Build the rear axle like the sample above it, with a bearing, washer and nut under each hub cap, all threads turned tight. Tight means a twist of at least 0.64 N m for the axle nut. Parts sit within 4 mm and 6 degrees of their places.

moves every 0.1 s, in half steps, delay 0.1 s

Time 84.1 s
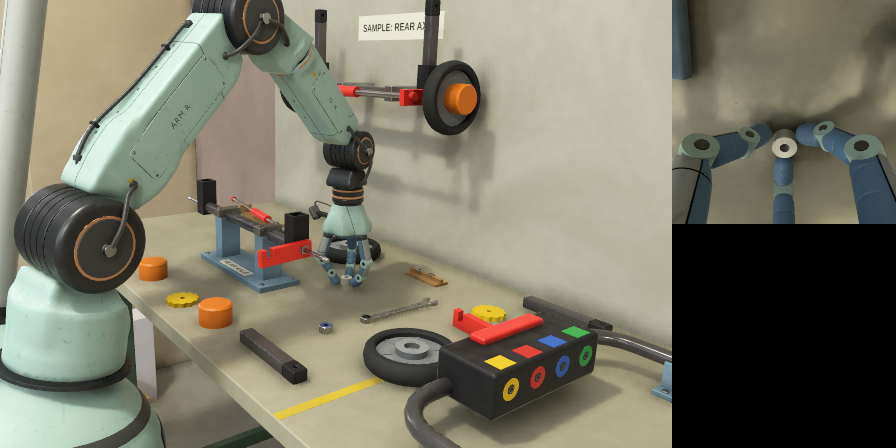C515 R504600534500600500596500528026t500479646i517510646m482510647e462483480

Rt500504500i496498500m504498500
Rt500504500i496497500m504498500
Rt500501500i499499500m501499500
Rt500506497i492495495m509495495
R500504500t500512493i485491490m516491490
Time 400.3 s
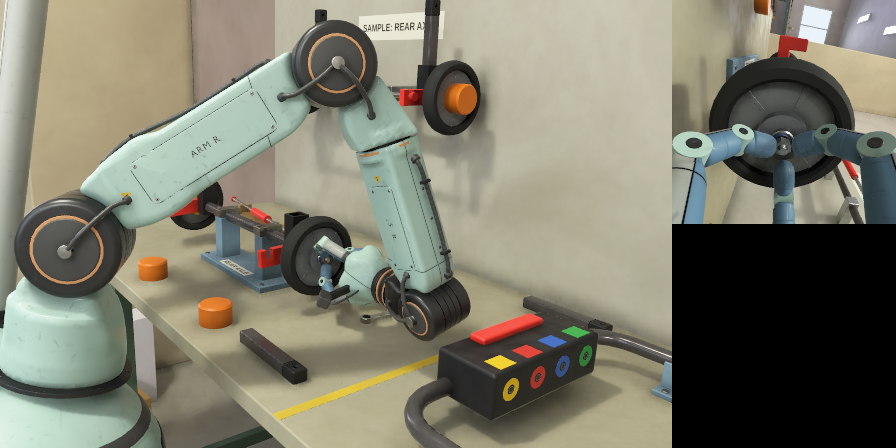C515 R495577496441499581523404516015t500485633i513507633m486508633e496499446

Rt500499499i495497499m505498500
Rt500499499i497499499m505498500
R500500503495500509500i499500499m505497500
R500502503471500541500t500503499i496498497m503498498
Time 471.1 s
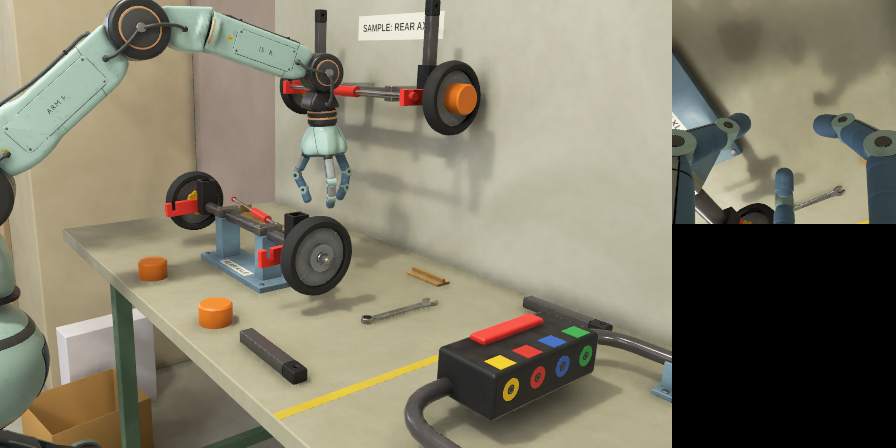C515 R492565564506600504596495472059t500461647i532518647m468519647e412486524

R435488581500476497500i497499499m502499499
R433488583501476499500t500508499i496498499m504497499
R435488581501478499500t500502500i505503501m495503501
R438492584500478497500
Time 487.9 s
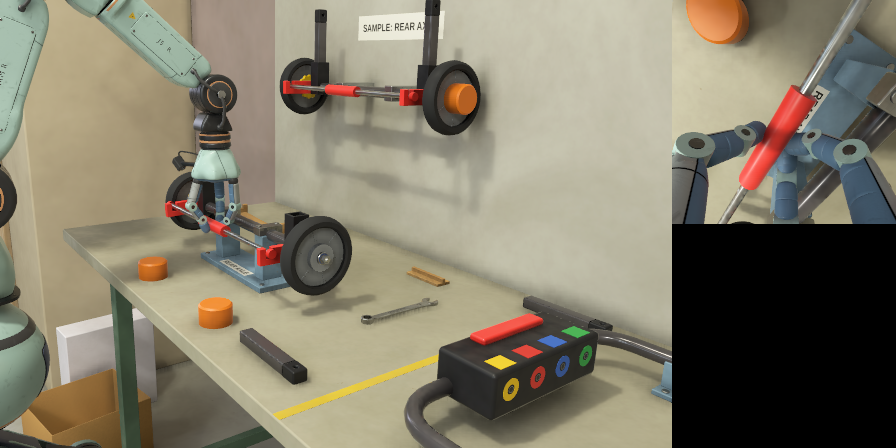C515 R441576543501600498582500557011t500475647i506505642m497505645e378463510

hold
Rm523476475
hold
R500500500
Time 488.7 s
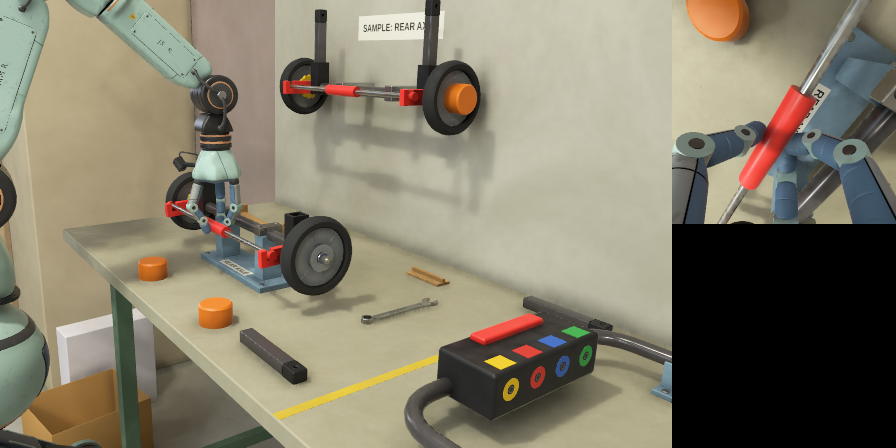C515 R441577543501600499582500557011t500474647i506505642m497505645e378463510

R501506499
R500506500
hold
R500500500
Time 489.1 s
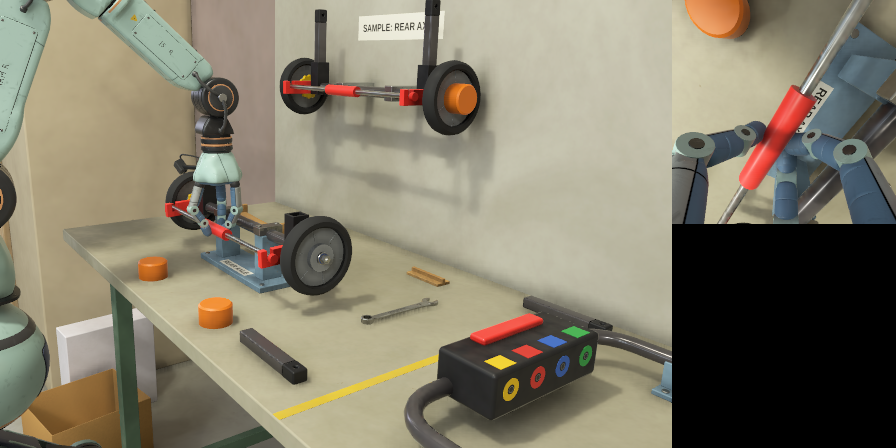C515 R442578542501600499582500557011t500474647i506505642m497505645e379464510

hold
hold
hold
hold
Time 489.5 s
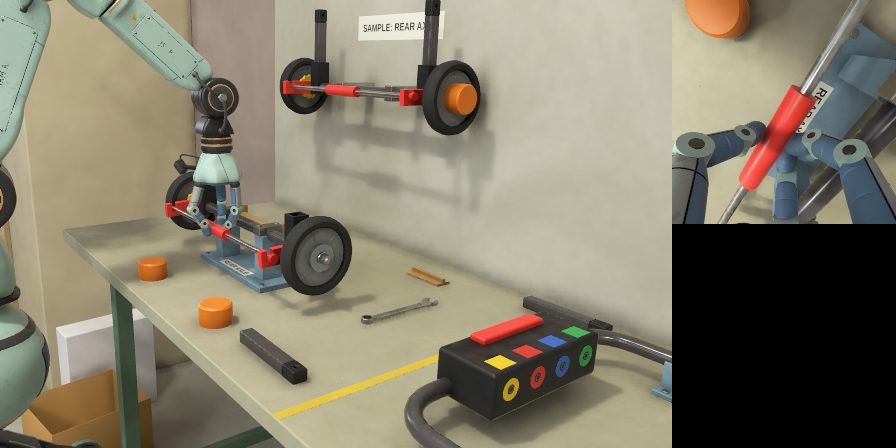C515 R442578542501600499582500557011t500474647i506505642m497505645e379464510

R500500500t500523490i484490488m520484483
Rt500508497i494496496m507493495
Rt500499500i501500500m499500500
Rt500497500i502501500m497501500
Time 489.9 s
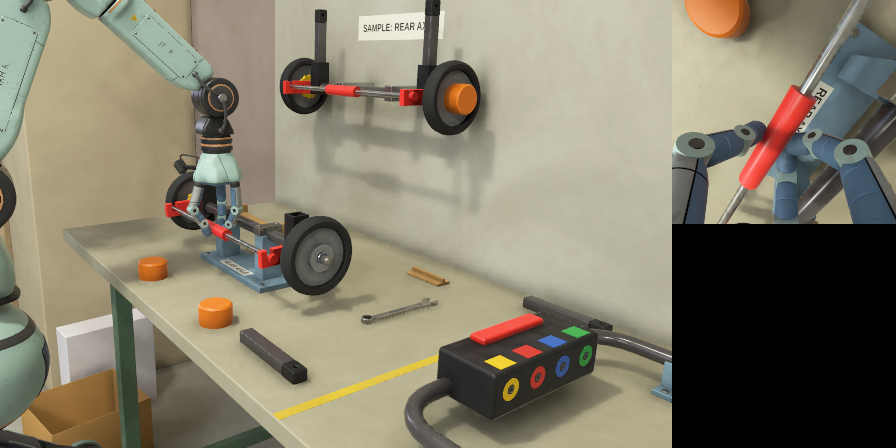C515 R442578542501600499582500557012t500473647i507506642m496506646e379464510

Rt500496500i504502500m496502500
Rt500487499i516508502m478511500
Rt500487499i518509503m474512500
Rt500495499i516508503m480509500
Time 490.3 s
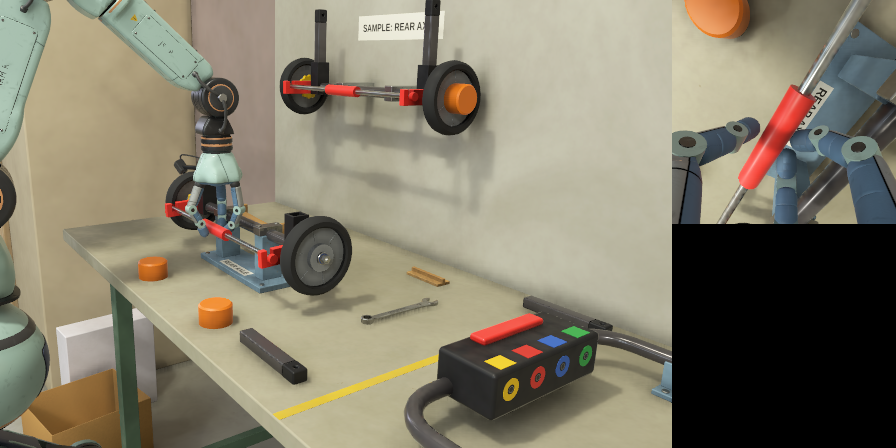C515 R442578542501600499582500557032t500464647i515510644m485511646e379464510

Rt500504500m491503500
Rt500507500i504502501
Ri502501501
hold
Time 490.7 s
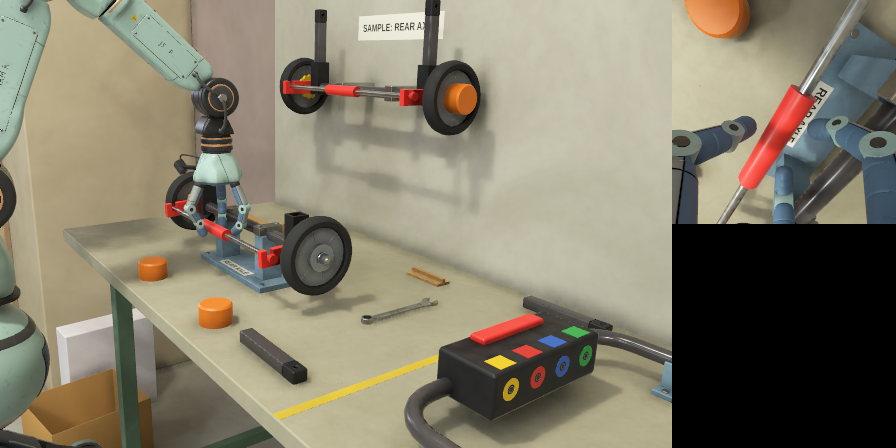C515 R442578542501600499582500557051t500465646i527516646m471517646e379464510

hold
hold
hold
hold
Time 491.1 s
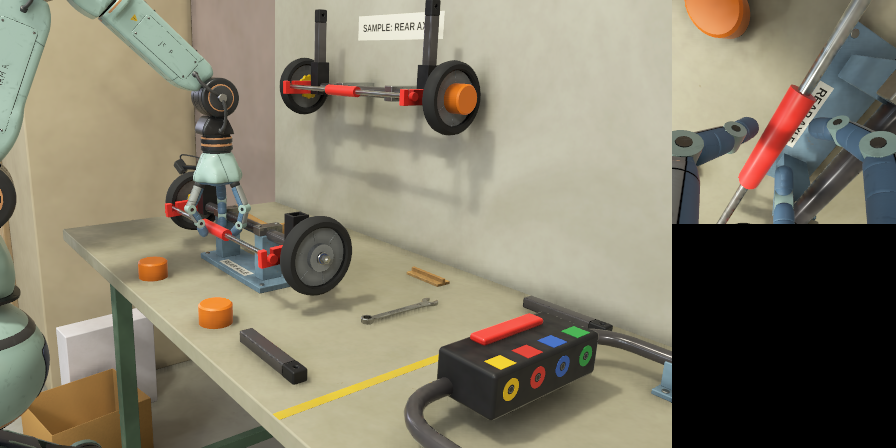C515 R442578542501600499582500557051t500466646i528517646m471517646e379464510

hold
hold
R500496500
R500478500
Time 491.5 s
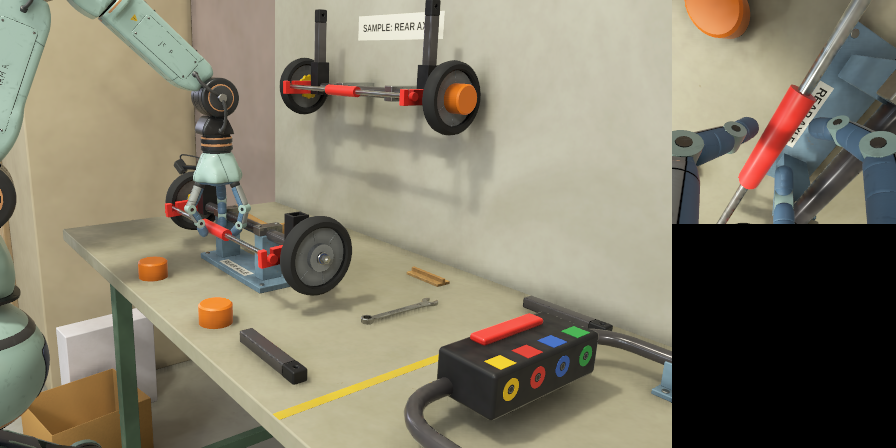C515 R442578542501600498582500557051t500466646i528517646m471517646e379464510

R500460500
R499452501
R499458501
R500476500
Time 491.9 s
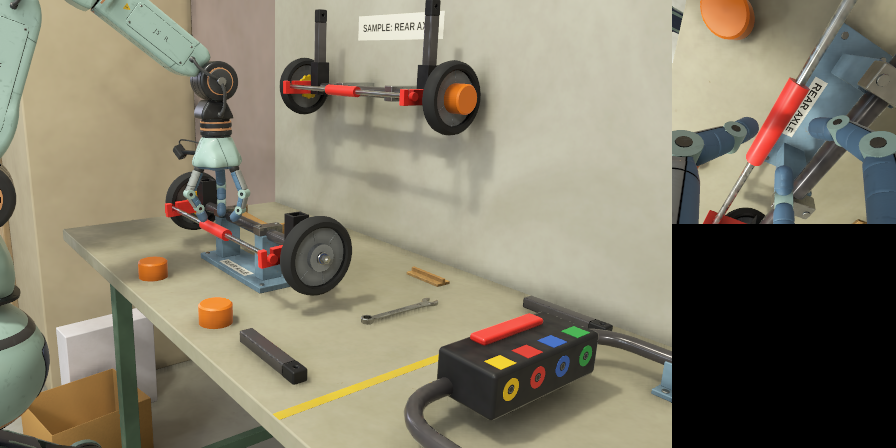C515 R442569542502600499582500557050t500466646i528517646m471517646e375462508

hold
R500500500
R500500500
hold
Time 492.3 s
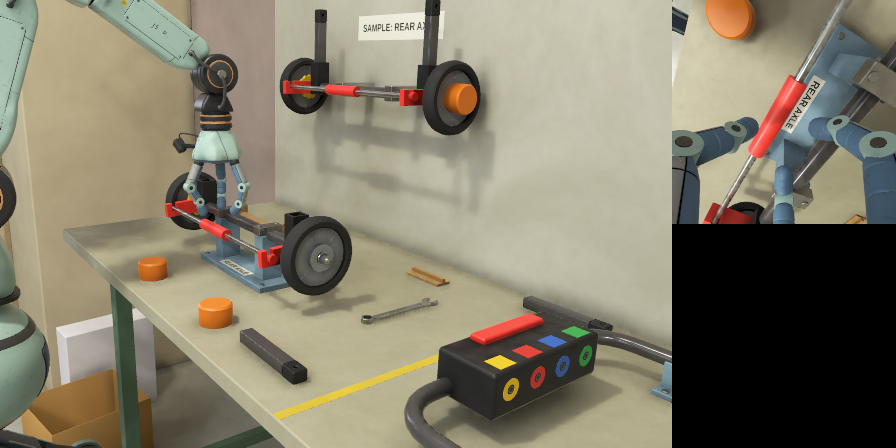C515 R442567542501600499582500557050t500466646i528517646m471517646e374462507

hold
hold
hold
hold
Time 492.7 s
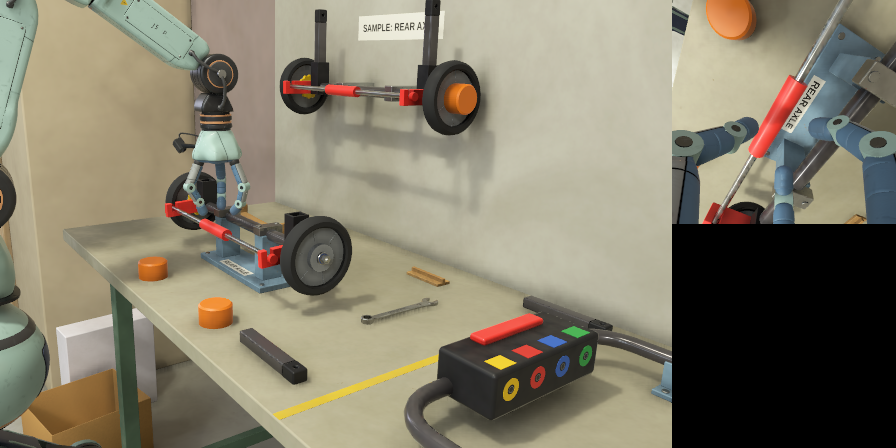C515 R442567542501600499582500557050t500466646i528517646m471517646e374462507

hold
hold
hold
hold
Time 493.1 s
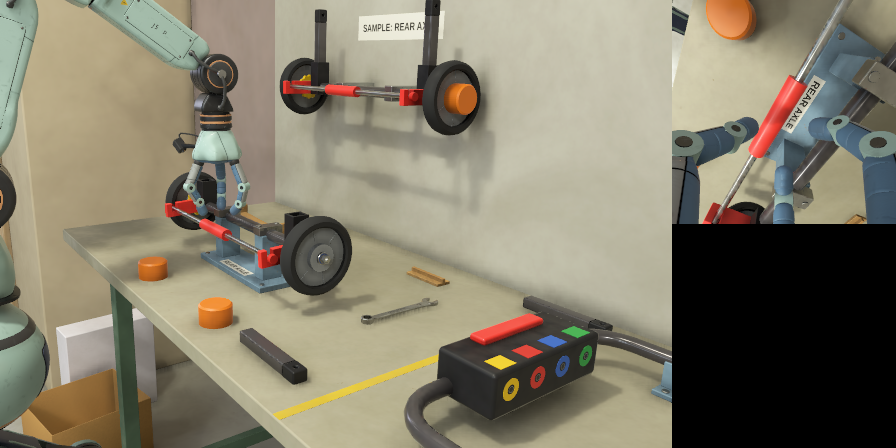C515 R442567542501600499582500557050t500466646i528517646m471517646e374462508

hold
hold
hold
hold
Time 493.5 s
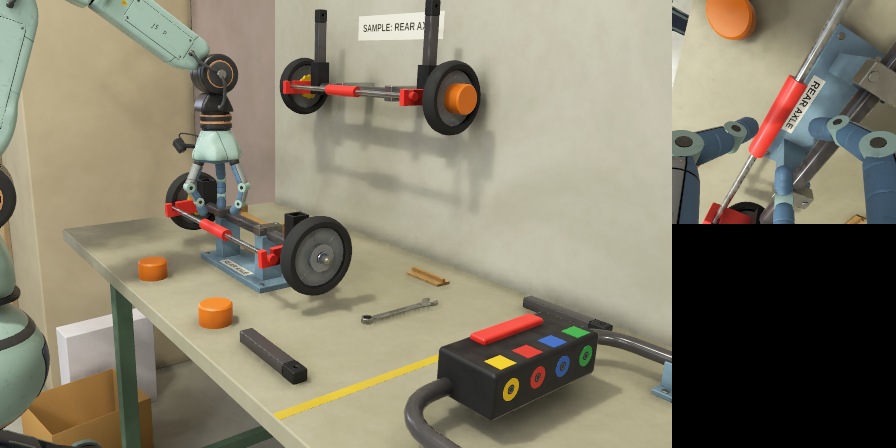C515 R442567542501600499582500557050t500466646i528517646m471517646e374462508

R496496478t500497500i503502500m497502500
R492492449t500489500i511506500m490506500
R492492425t500489500
R494500411500498500500
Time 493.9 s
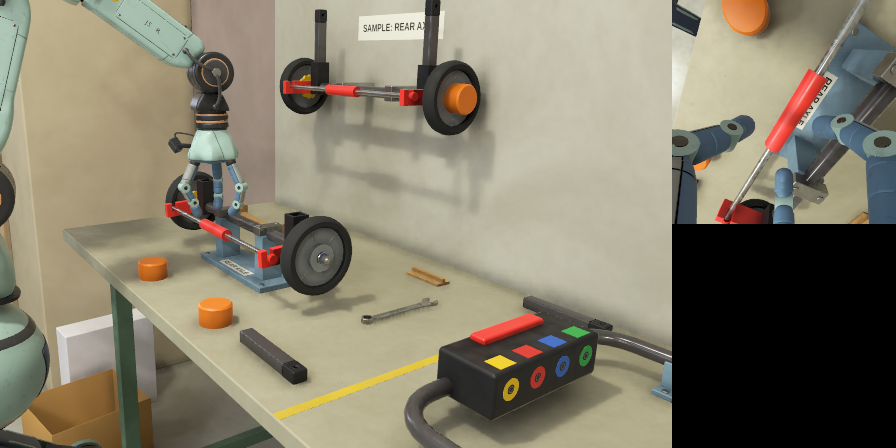C515 R441566535501600499582499557062t500460646i533520647m466520646e371461506

R504514406
R514526407499498501500
R518534408
R518538408
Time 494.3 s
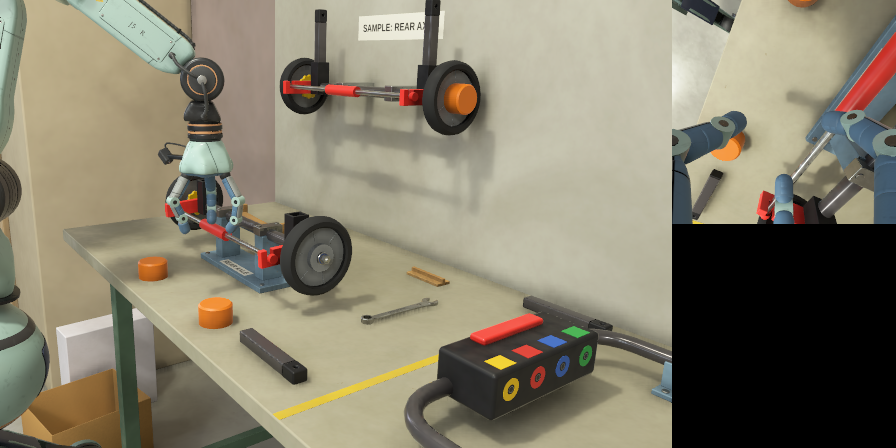C515 R442570515501600500581500558073t500455646i539522646m461522646e369460504

R517536410500500500500
R520538410
R523538415499498501500
R526538424
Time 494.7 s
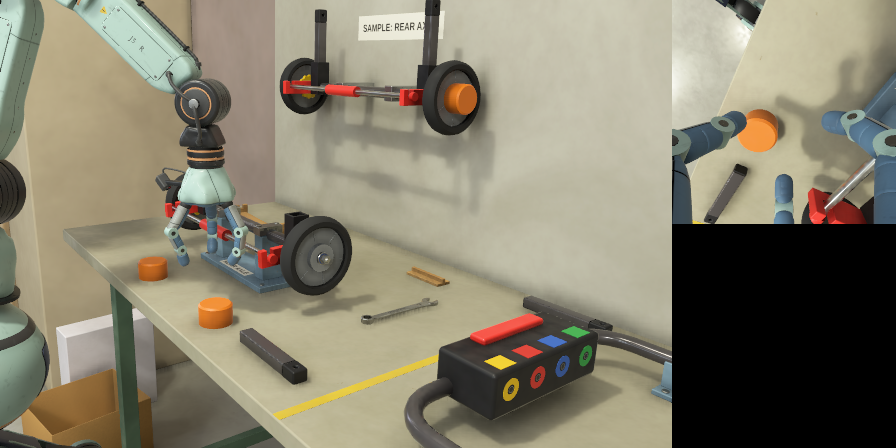C515 R446578495500600501581499559074t500455646i539522646m461522646e376462504

R519538447
R510536471
R505522488
hold
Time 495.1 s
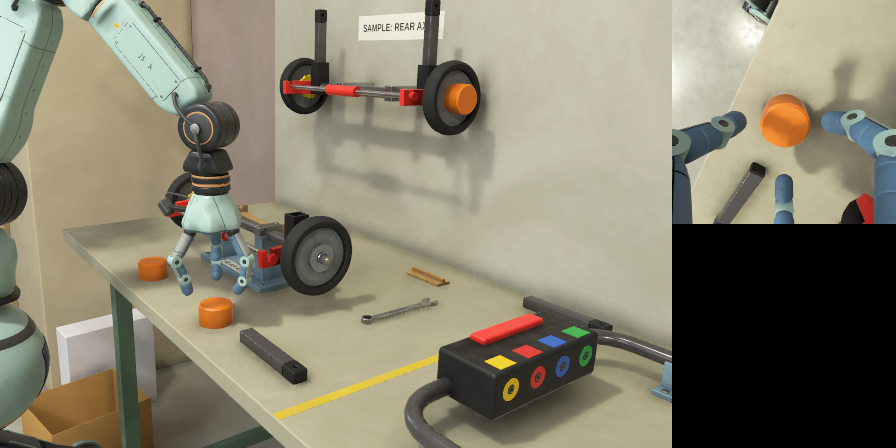C515 R450586485500600500581500559074t500455646i539522646m461522646e386465501

hold
hold
R499516504
R499532507
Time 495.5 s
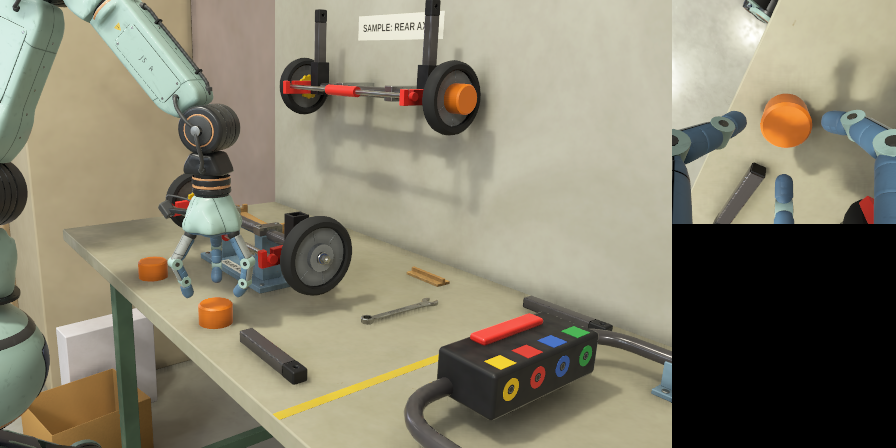C515 R450587485500600500581500559074t500455646i539522646m461522646e387465501

R499538504
R499538501
R500530500
R500522500
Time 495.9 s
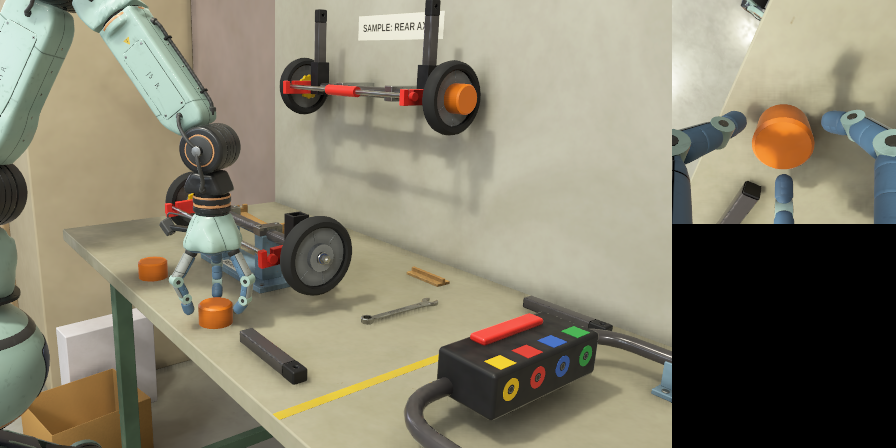C515 R449595486500600500581500559074t500455646i539522646m461522646e392467500

R500512500
hold
hold
Rt500505500i496498500m504498500
hold
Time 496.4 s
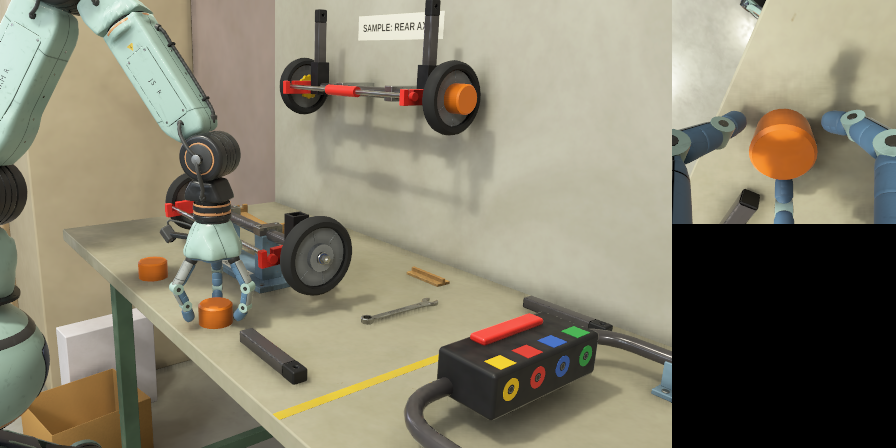C515 R450597486500600500581500559074t500455646i539522646m461522646e394468500

Rt500505500i496497500
Rt500505500i496497500m504498500
Rt500505500i496497500m504498500
Rt500505500i496498500
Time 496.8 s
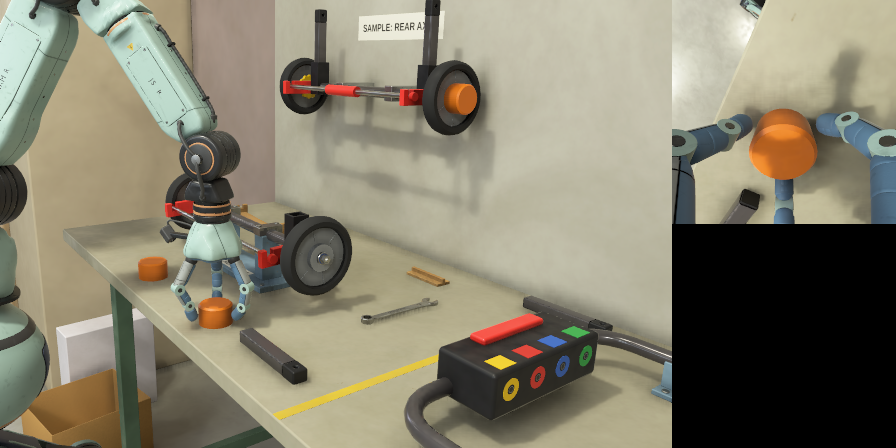C515 R450597486500600500581500559062t500462646i534519647m466520646e394468500

Rt500505500i496498500m503498500
Rt500505500i496498500m503498500
Rt500504500i496498500m503498500
Rt500499500i496498500m499500500
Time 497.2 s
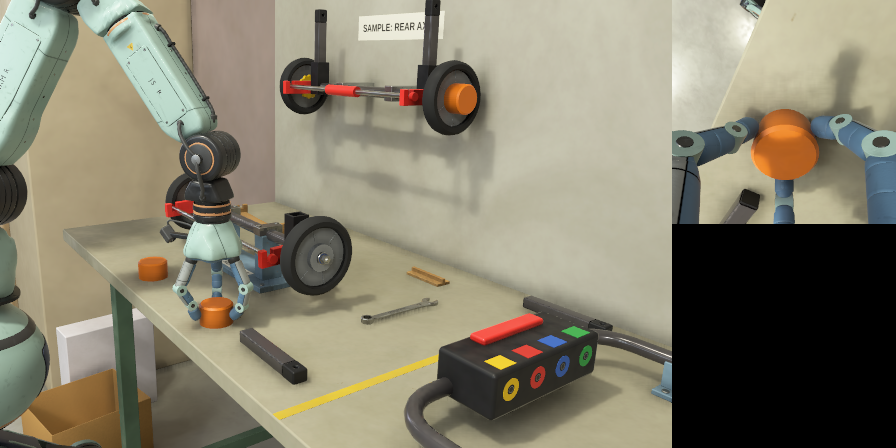C515 R450597486500600500581500559053t500467647i530517647m469518646e394468500

Rt500511497i486492495m514492496
Rt500523491i472484486m529483487
Rt500533484i463478476m539478477
hold
hold
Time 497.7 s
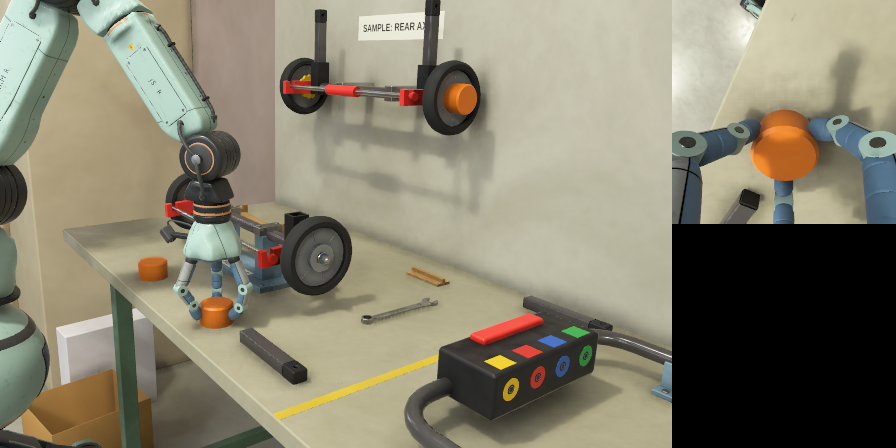C515 R450597486500600500581500559049t500469646i528516646m470517646e394468500

Rt500530485
Rt500529486
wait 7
R500476500
R500452503500498500500
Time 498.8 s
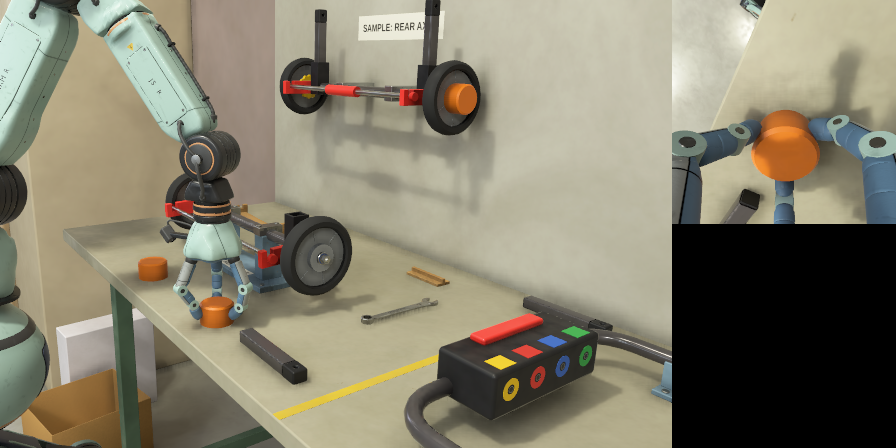C515 R450597486500600500581500559048t500470646i528516646m470518646e394468500

R494446513497492497500
R488454525491484495500
R481462542484470491500
R476468556478460488500
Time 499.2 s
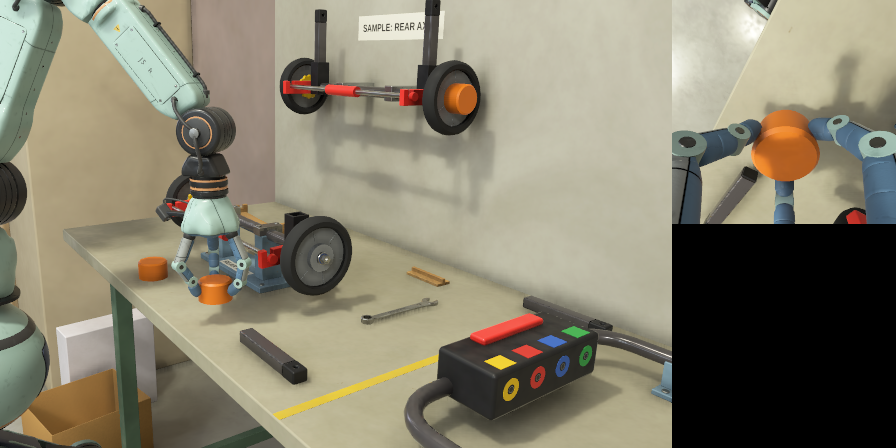C515 R448585490503600495575501567048t500470646i528516646m470518646e381463503

R473472559477460490500
R476476556477462493500
R481480545481468497500
R486486530489478498500i463480477
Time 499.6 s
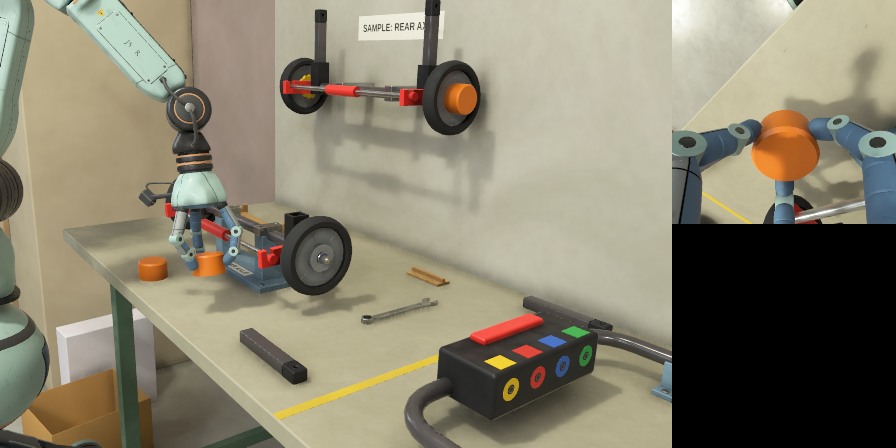C515 R443580501513597482554508583048t500470646i528516646m470518646e371461504

R494494516493490499500
hold
hold
R500500500
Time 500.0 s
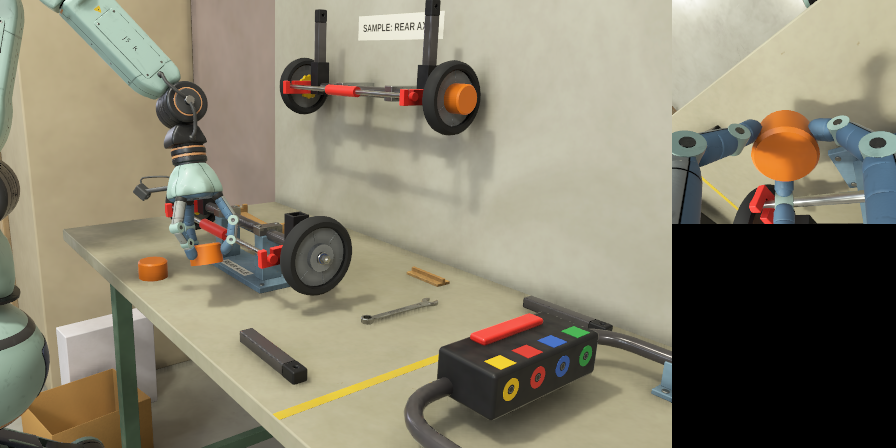C515 R441578505516596477546513588048t500470646i527516646m470517646e368460504

hold
B498503500
B495509500
B491516500
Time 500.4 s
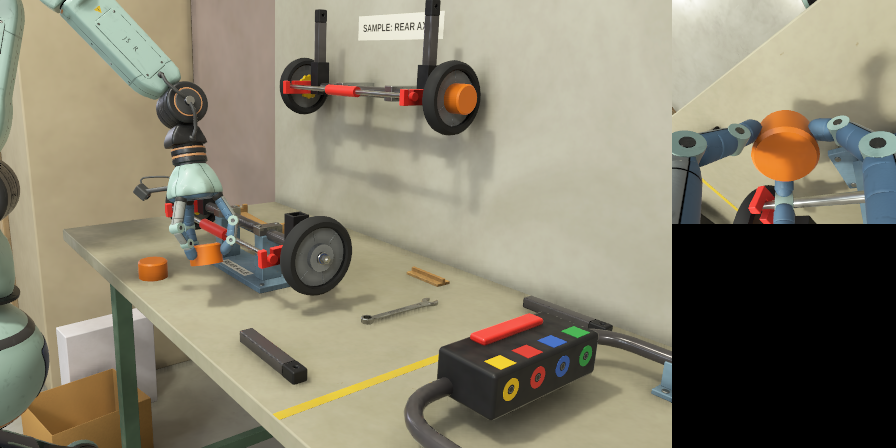C515 R441578505516596477546513588048t500470646i527516646m470517646e368460504

B487522500
B485526500
B483530500
B481533500
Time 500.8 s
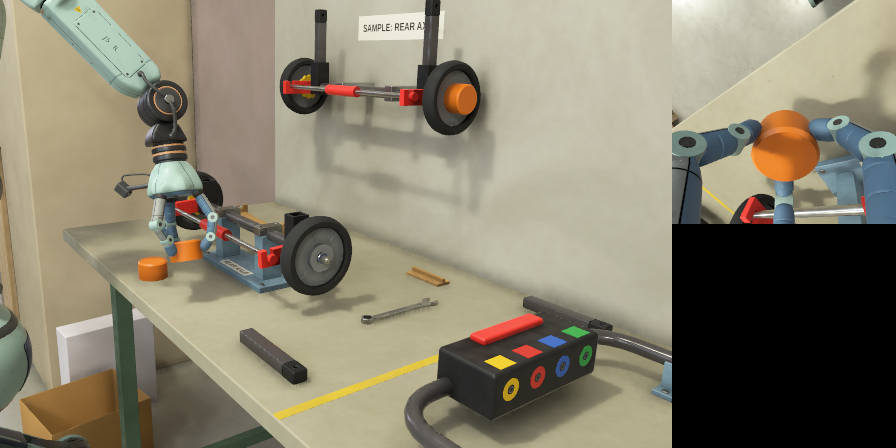C515 R428578511516596477546513588048t500470646i527516646m470517646e355460510

B481534500
B481534500
B481532500
B483529500
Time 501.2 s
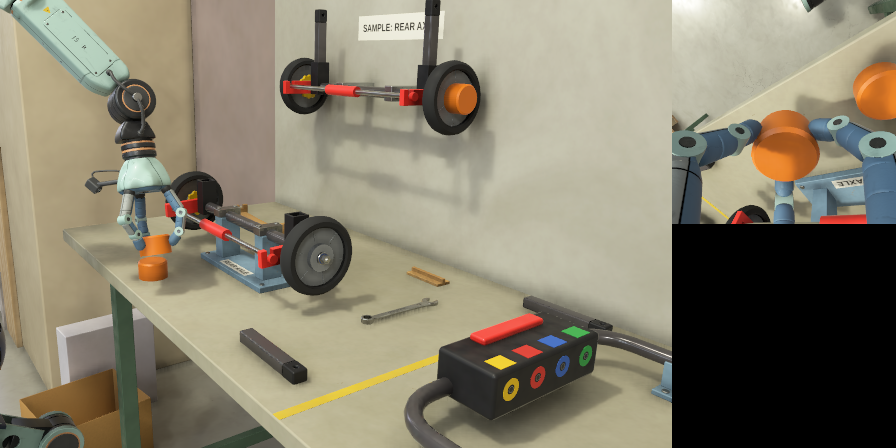C515 R414578517516596477546513588048t500470646i527516646m470517646e343460516

B485526500
Ri464479477m538478476 B488521500
B491516500
B495509500
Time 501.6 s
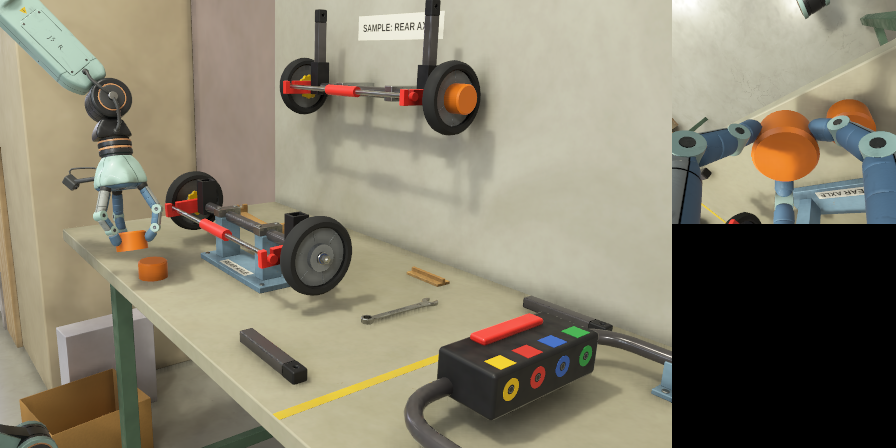C515 R403578522516596477546513588048t500470646i527516646m470517646e330460521

B498504500
B501504500
B503509500
B504516500
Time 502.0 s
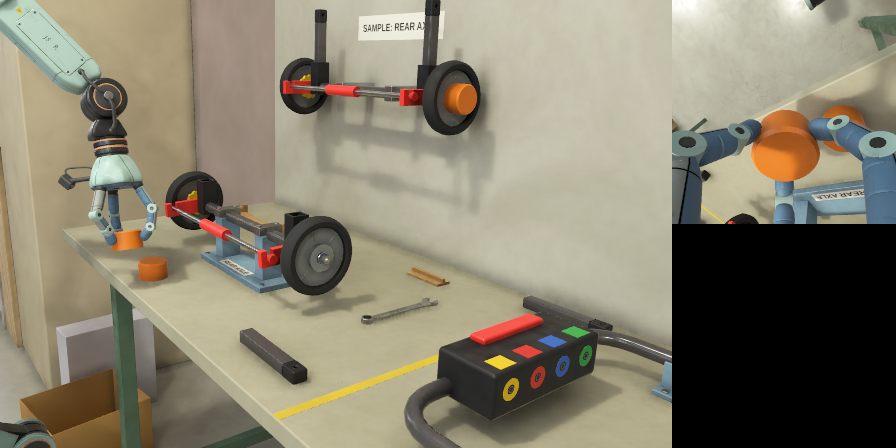C515 R401578524516596477546513588048t500470646i528516646m470517646e328460523

B505523500
B506528500
B507531500
B508533500
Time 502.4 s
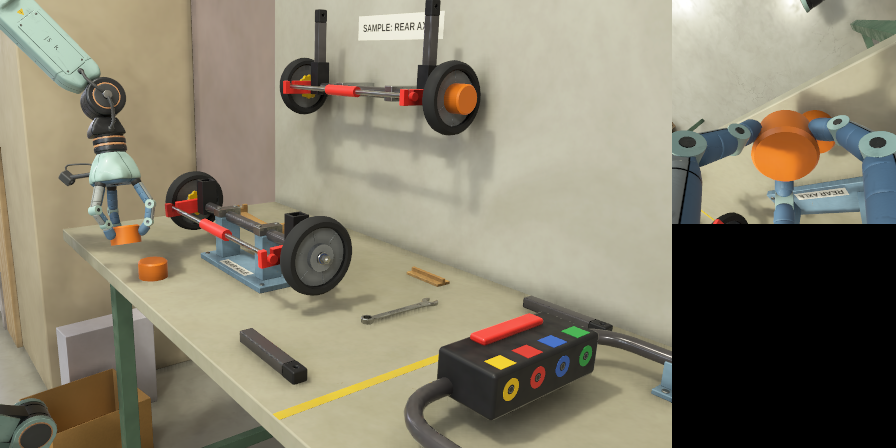C515 R397578534516596477546513588048t500470646i528516646m470517646e324460532

B509534500
B509534500
B508533500
B507530500
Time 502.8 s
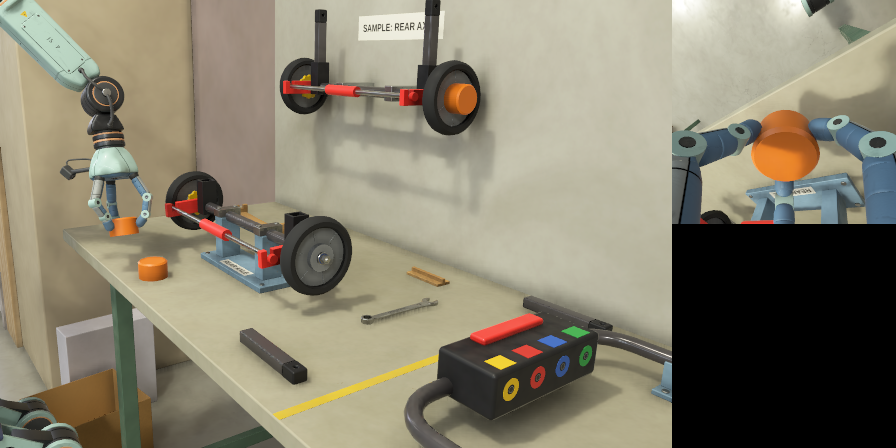C515 R391578548516596477546513588048t500470646i528516646m470517646e319460546

B506526500
B505521501
B504515501
B502509500
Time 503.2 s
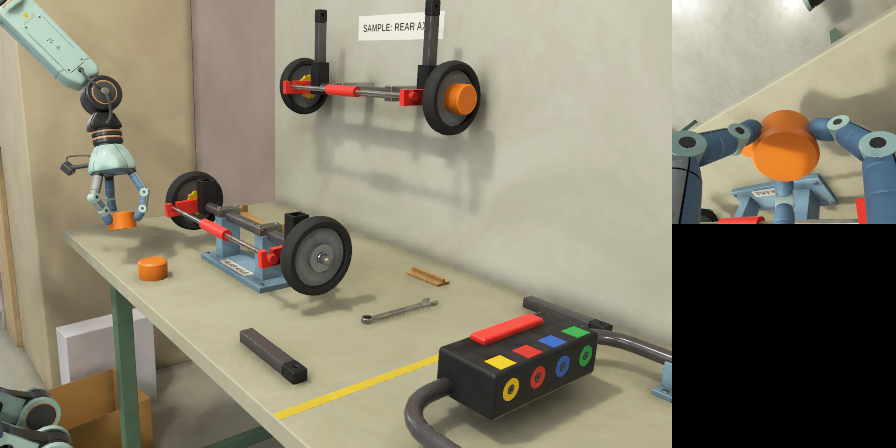C515 R387578559516596477546513588048t500470646i528516646m470517646e314460557

hold
hold
hold
R500500500
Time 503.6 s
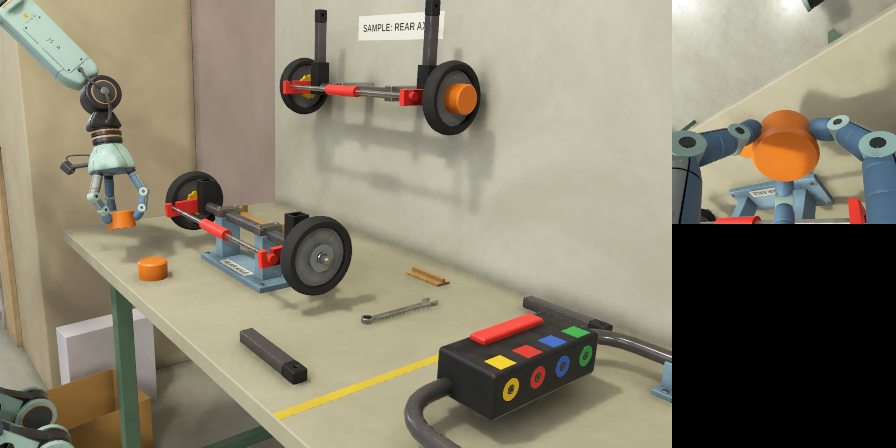C515 R386578560516596477546513588048t500470646i528516646m470517646e313460559

hold
hold
R498500511493490499500
R496500526486480498500
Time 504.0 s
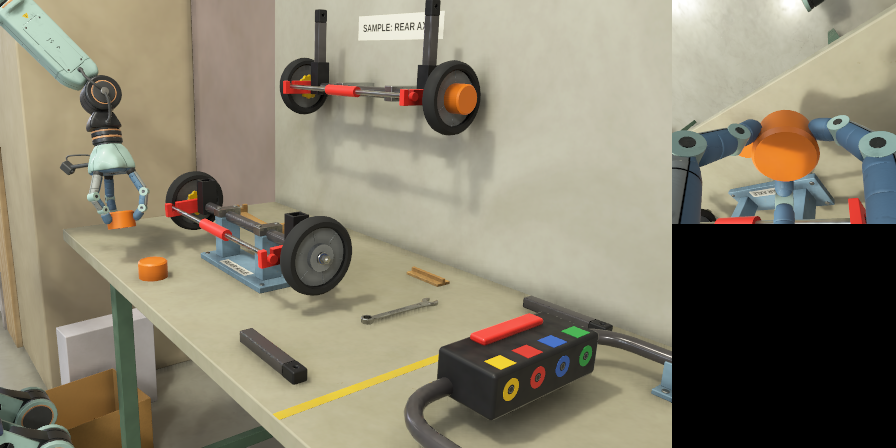C515 R386578560517596476545514588048t500470646i528516646m470517646e313460559

R492498539479470497500
R491498546473464500500
R493500550470462500500
R493500550467462500500
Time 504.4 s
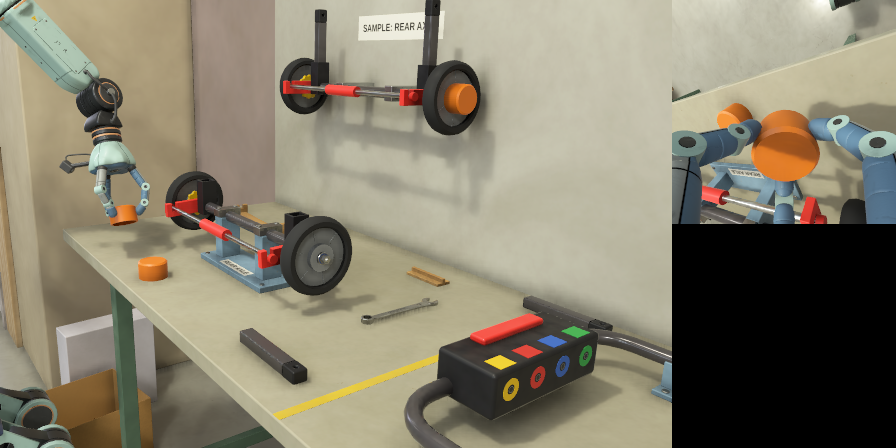C515 R385577568525590465524530593048t500470646i528516646m470517646e314460560

R491498551466462502500
R491500551466462504500i463480477m539479476
R494500551465464506500
R495500550464466507500
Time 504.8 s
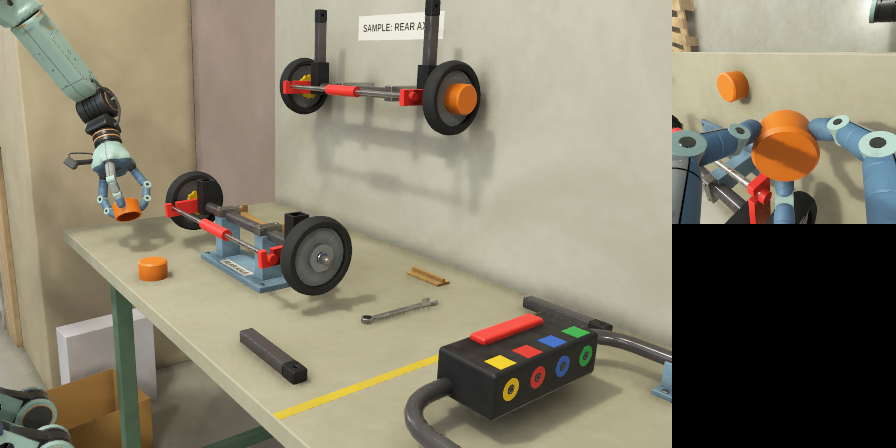C515 R383577579535580451497553585048t500470646i528516646m471518646e320463566

R500500548462468509500
R502500548461470510500
R505500548459470509500
R508500548460472512500
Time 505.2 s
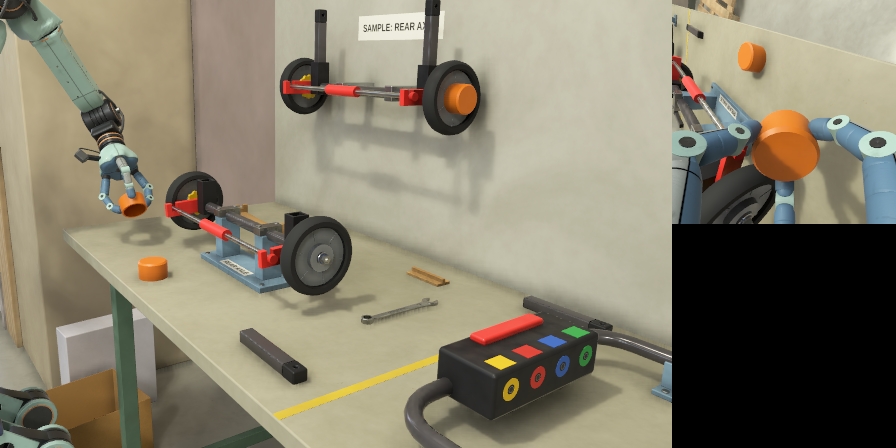C515 R384576590544566439474574562048t500470646i528516646m471518646e326468578

R512500546458474513500
R516500545458476513500
R518500546457476515500
R519500544455478516500
